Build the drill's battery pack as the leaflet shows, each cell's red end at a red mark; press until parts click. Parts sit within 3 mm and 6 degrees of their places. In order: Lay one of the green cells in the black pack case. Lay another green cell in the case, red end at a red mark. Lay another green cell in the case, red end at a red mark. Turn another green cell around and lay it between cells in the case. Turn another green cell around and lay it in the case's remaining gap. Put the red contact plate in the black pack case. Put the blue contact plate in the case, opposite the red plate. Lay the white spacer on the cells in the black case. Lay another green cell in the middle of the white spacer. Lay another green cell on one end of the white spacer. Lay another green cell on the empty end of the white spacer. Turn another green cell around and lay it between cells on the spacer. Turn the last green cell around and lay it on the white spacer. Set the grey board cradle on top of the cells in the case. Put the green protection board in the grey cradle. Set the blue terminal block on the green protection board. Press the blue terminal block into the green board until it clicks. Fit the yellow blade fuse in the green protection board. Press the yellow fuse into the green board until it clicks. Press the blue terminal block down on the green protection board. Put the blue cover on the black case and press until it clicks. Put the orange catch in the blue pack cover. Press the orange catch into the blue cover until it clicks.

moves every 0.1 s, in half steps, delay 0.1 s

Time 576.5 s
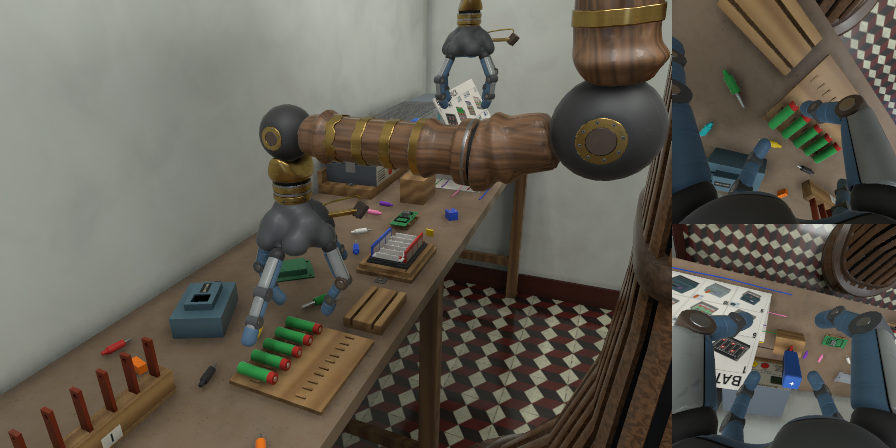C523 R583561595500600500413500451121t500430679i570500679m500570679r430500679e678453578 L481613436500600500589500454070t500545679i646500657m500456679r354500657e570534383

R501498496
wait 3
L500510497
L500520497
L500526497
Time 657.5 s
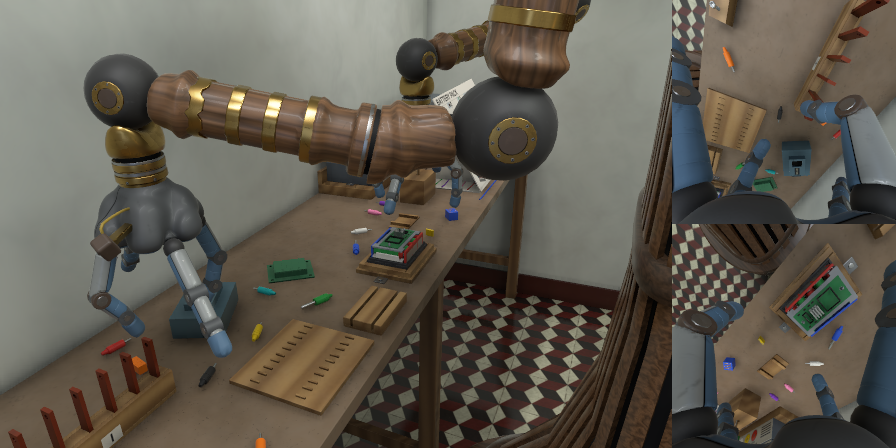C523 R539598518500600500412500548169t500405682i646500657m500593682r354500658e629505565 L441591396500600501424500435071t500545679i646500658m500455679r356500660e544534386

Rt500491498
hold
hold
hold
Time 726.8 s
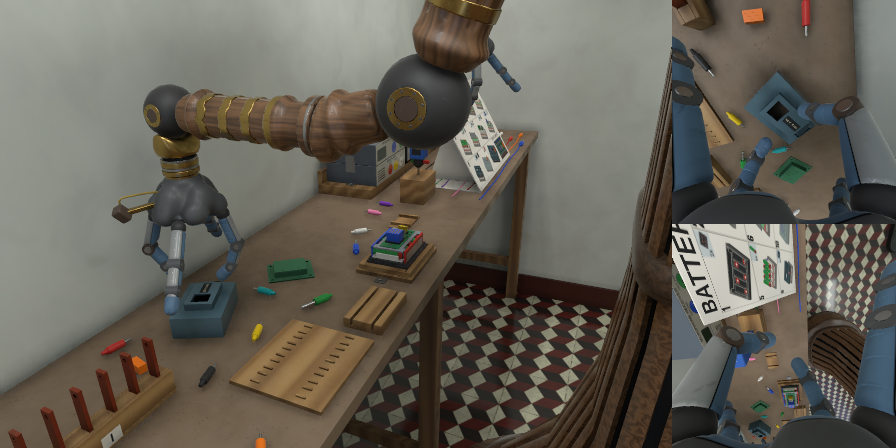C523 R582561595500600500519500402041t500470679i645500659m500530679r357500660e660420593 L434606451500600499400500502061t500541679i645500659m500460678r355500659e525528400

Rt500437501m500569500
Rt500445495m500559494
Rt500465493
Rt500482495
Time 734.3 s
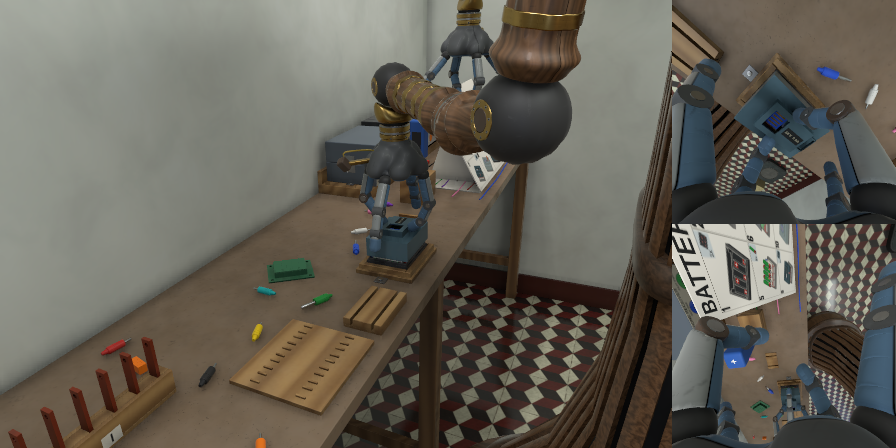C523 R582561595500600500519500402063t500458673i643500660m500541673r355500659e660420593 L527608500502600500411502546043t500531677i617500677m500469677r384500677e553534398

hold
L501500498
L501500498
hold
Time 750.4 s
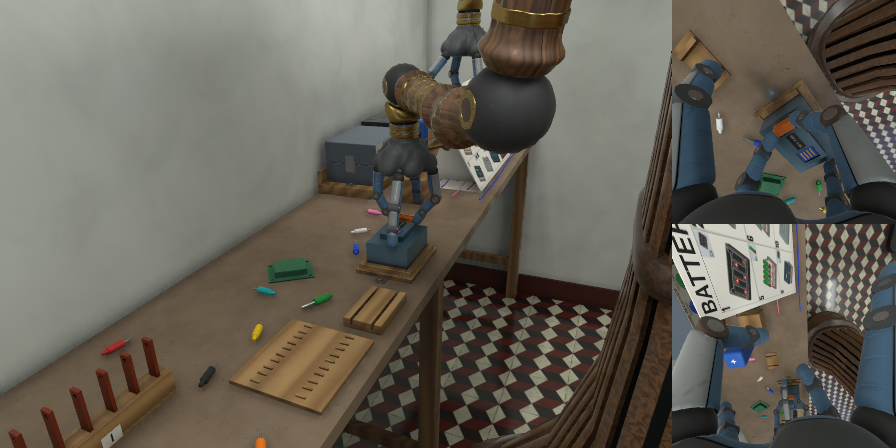C523 R582561595500600500519500402063t500458673i643500660m500541673r355500659e660420593 L533608511502600504594499465026t500524678i616500677m501478677r384500677e551532405

Lt500501499m500497500
Lt500502499m499497500
Lt500502499m499496500
Lt500502500
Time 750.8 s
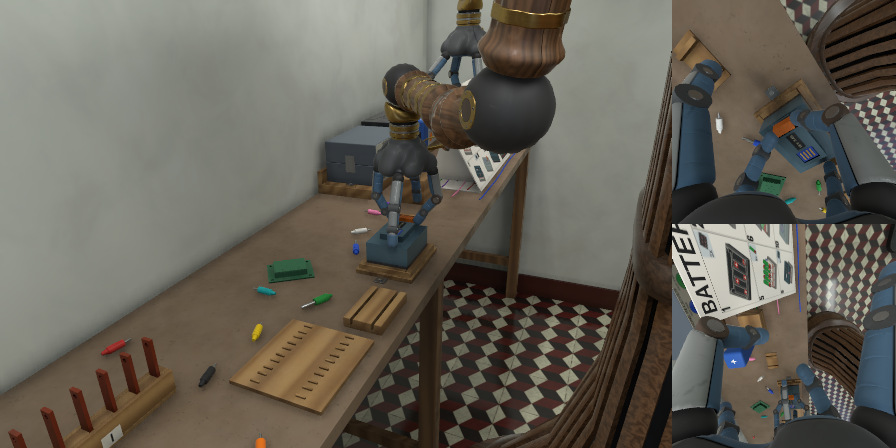C523 R582561595500600500519500402063t500458673i643500660m500541673r355500659e660420593 L533608510502600504594499465030t500526677i616500677m502476677r384500677e551532405

Lm499496501
Lm498497501
hold
Lm498498501
hold
L501494498
L503486497497500503500
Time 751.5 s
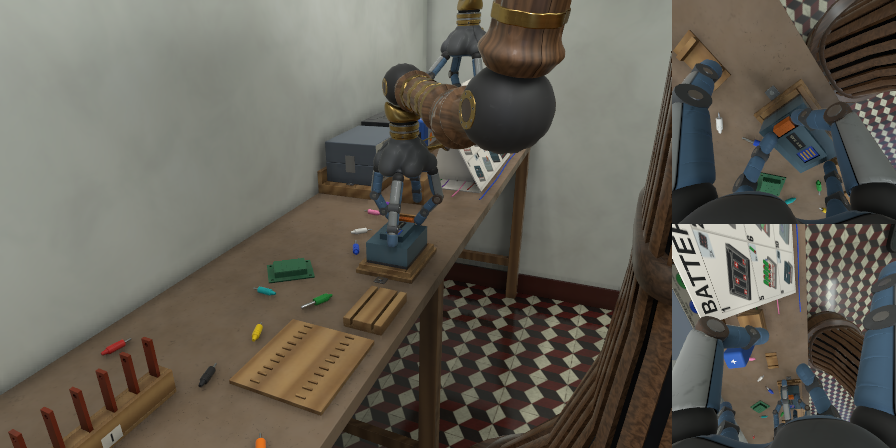C523 R582561595500600500519500402063t500458673i643500660m500541673r355500659e660420593 L533608511502600504594499465035t500528677i616500677m501473677r384500677e551532405

L501480496
L501478498496500502500i507500497r493500497
L498484499t500501501i518500490m501499501r483500491
L500492500499500502500t500502501i520500488r479500487
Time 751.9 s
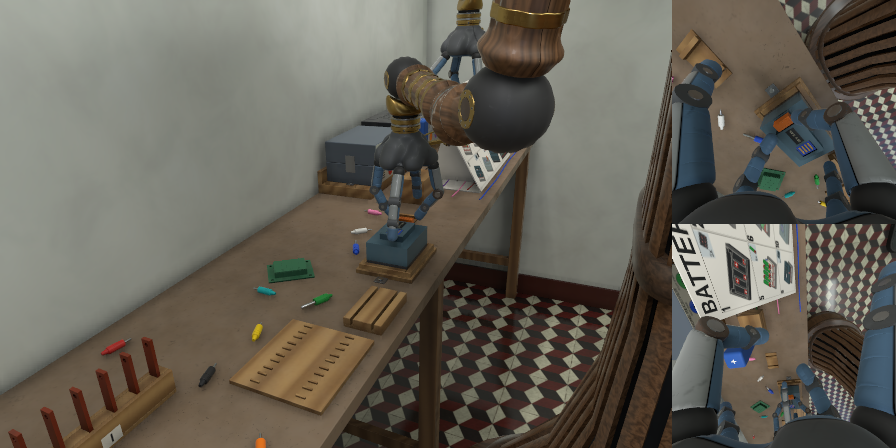C523 R582561595500600500519500402063t500458673i643500660m500541673r355500659e660420593 L533605510501600502594500465036t500528677i616500677m500472677r384500677e550532406

Li519500488m500499501r480500486
Li513500491r486500489
Lt500496500i511500492m500504500r490500492
Lr494500495
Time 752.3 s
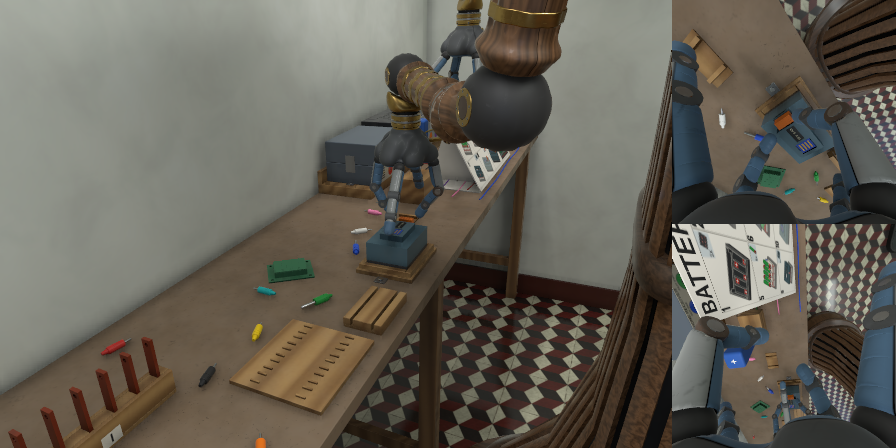C523 R582561595500600500519500402063t500458673i643500660m500541673r355500659e660420593 L533604511500600501594500465039t500530678i641500662m500471679r360500662e550532407

Lm500505500
Lt500496500m500505500
Lm500504500
Lt500496500m500505500
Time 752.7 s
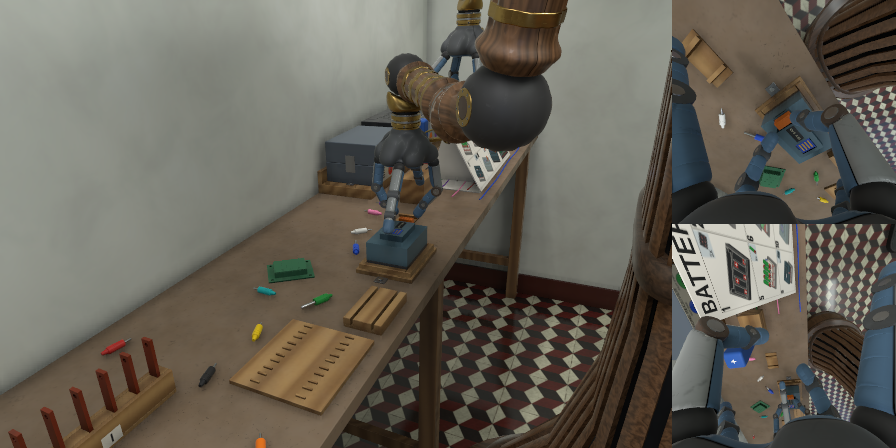C523 R582561595500600500519500402063t500458673i643500660m500541673r355500659e660420593 L533604511500600501594500465031t500525678i645500658m500475679r355500658e550532407

Lt500496500m500505500
Lt500496500m500505500
Lt500496501m500505500
Lt500496501m500505500
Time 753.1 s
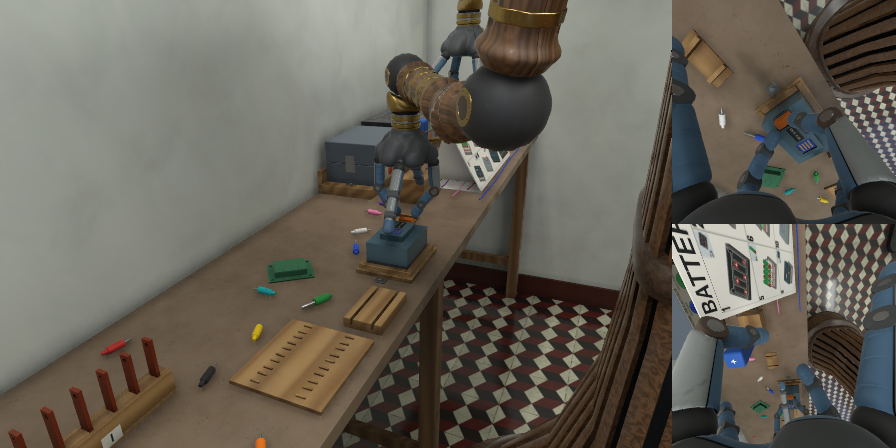C523 R582561595500600500519500402063t500458673i643500660m500541673r355500659e660420593 L533604511500600501594500465019t500520678i646500657m500481679r354500658e550532407

Lt500495500m500505500
Lt500494500m500506500
Lt500494500m500506500
Lt500495500m500506500
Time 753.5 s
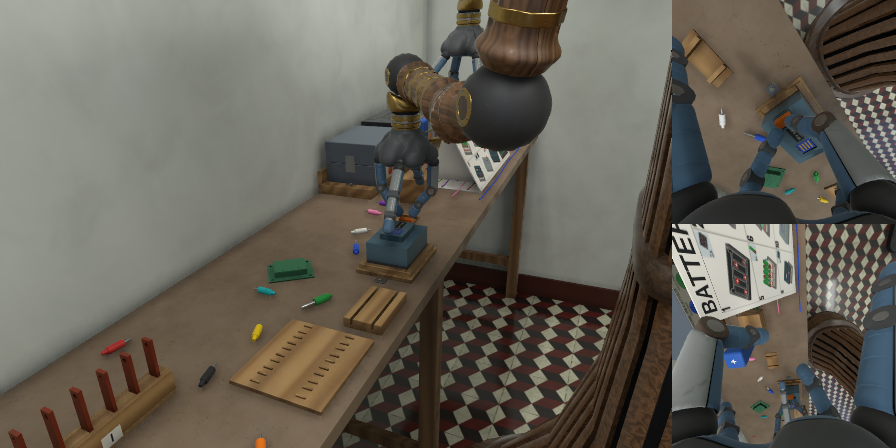C523 R582561595500600500519500402063t500458673i643500660m500541673r355500659e660420593 L533604511500600501594500465008t500514679i646500657m500486679r354500658e550532407

Lt500494499m500506499
Lt500495497i499500501m500507496
L500502497t500485491i495500504m500522486r505500504
L500510497t500481488i492500506m500528480r508500506
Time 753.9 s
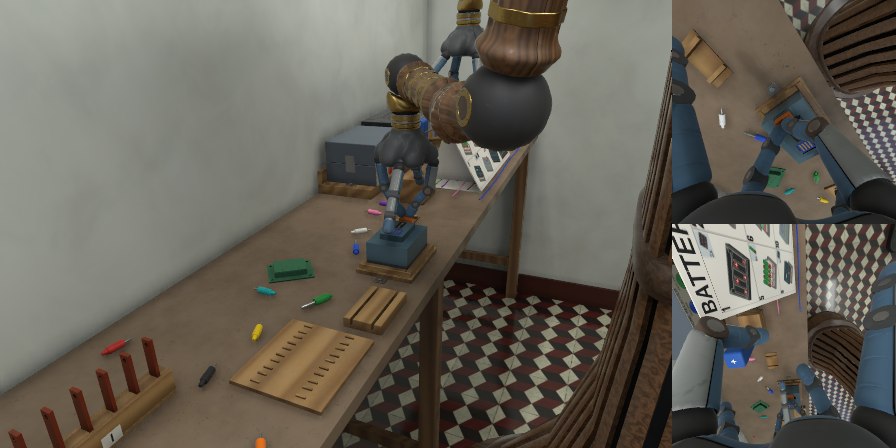C523 R582561595500600500519500402063t500458673i643500660m500541673r355500659e660420593 L533604511500600501594500465000t500508679i646500658m500492679r354500658e550532407

L500514497t500488493i492500506m500519488r508500506
L501514498t500495497i492500506m500508495r508500506
L500520497t500484490i492500506m500524483r508500506
L500526497t500473479i492500505m500539466r508500505
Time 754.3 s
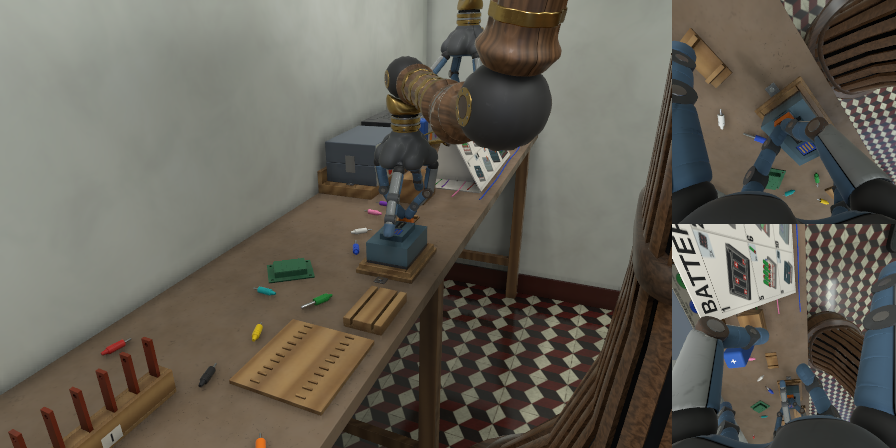C523 R582560595500600500519500402063t500458673i643500660m500541673r355500659e660420593 L533605511500600501594500465000t500507678i637500664m500494678r363500664e550532407

L500530497t500468474i492500505m500545457r508500505
L501532496i492500505m500545458r508500505
L501532496i492500505r507500504
Lt500469475i492500504r507500504
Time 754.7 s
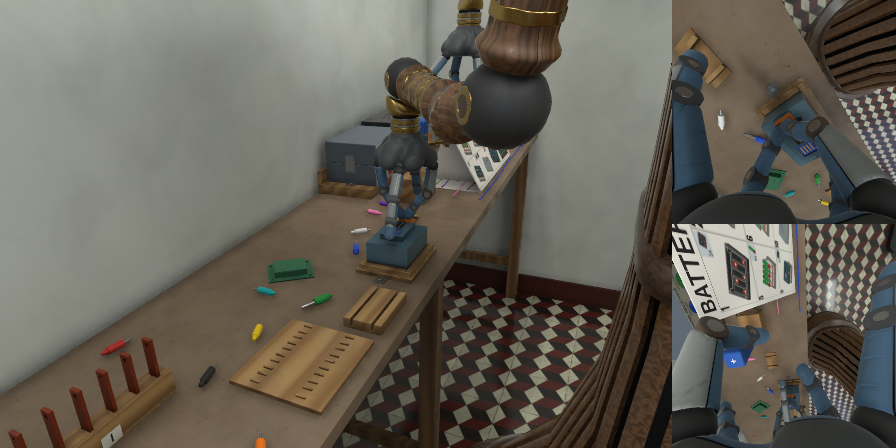C523 R582561595499600500519500402063t500458673i643500660m500541673r355500659e660421593 L533606511500600501594500465000t500506677i628500670m499494677r372500670e550532408

Li492500504r507500504
Li493500504r506500503
Lr506500503
L502526494
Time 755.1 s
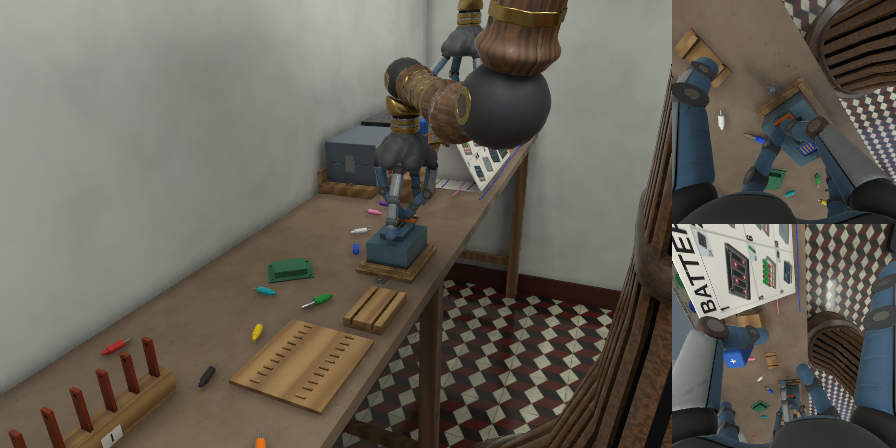C523 R582561595499600500519500402063t500458673i643500660m500541673r355500659e660421593 L533606511500600501594500465000t500506677i618500676m499494677r380500675e549532408

L502514494
L502492494t500474479i502500499m501539465r498500500
L502460494t500497493i514500492m501513486r487500493
L502426494t500526503i520500489m500478501r477500486
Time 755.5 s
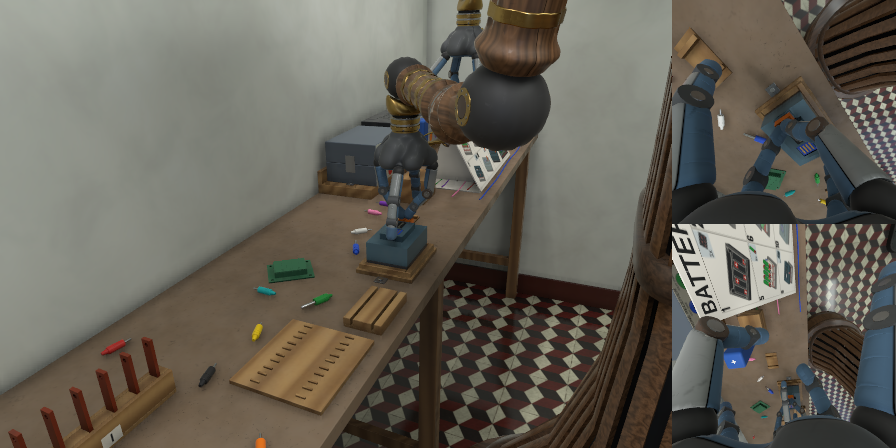C523 R582561595500600500519500402063t500458673i643500660m500541673r355500659e660421593 L533605511500600500594500465000t500506677i616500677m500494677r383500676e550532407

L505408494t500530502i526500483m500469502r478500486
L510406490t500526503i516500489m500467505r484500489
L516412490t500514501i508500493r490500492
L524432486i505500496
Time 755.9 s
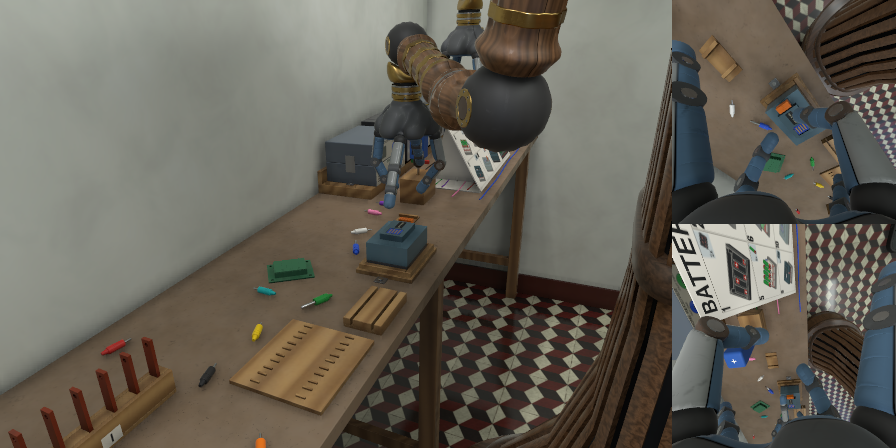C523 R582560595500600500519500402063t500458673i643500660m500541673r355500659e660420593 L534587510500600501594501465045t500534679i641500662m500470678r360500662e550532407

L535458480
L535480480t500501500
L526496485
L513504490
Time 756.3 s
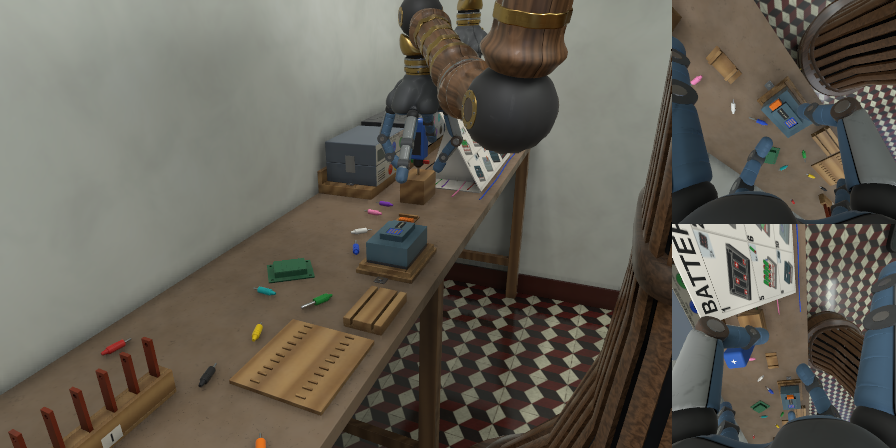C523 R582561595500600500519500402063t500458673i643500660m500541673r355500659e660420593 L539577507500600501594501465059t500539679i645500658m500461679r354500658e552532405

L505502494
hold
hold
hold
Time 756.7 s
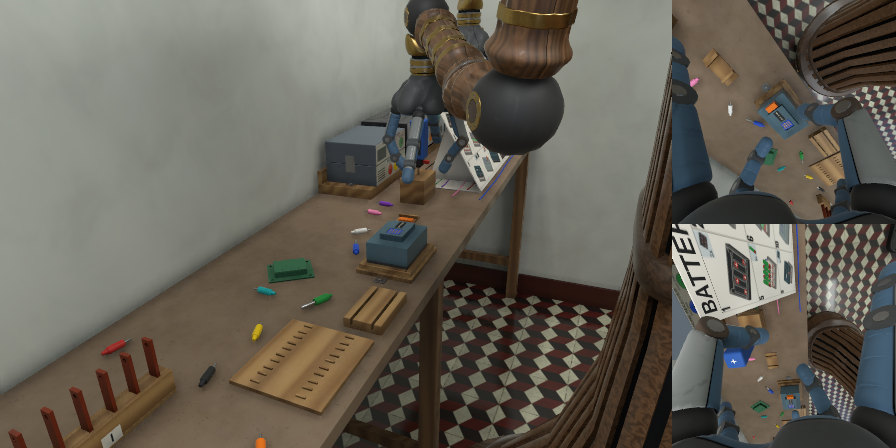C523 R582560595500600500519500402063t500458673i643500660m500541673r355500659e660420593 L542578506500600501594500465059t500540679i646500658m500461679r354500658e553533404

hold
hold
hold
hold
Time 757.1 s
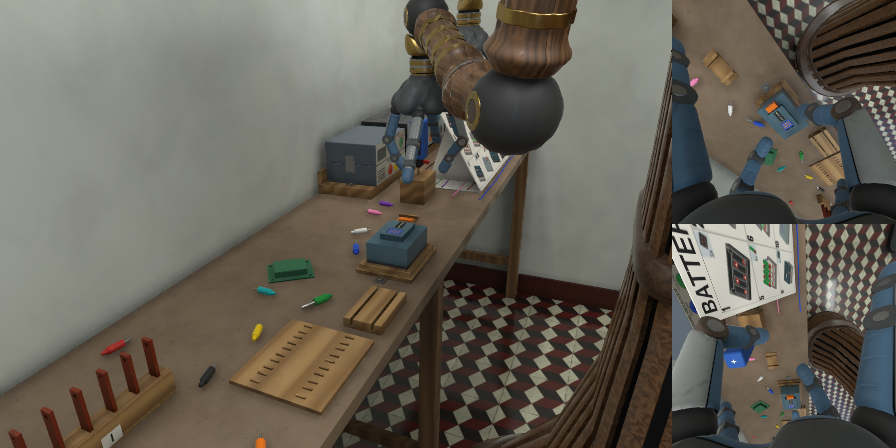C523 R582561595500600500519500402063t500458673i643500660m500541673r355500659e660420593 L541578506500600501594500465059t500540679i646500658m500461679r354500658e552533404

hold
hold
hold
hold
